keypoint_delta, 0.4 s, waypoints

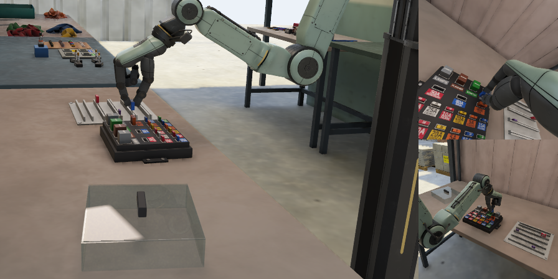R -177 312 1317, -5 100 0, -98 -4 -19, 0, tips 19 44 148, 22 66 150, 8 54 76, -14 51 67. Base. Camera 1269, 2 29 96, 100 -6 0

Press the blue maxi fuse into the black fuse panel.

R523525458501500500501500500t501515495i503486495m500500500r500500500 B500500500
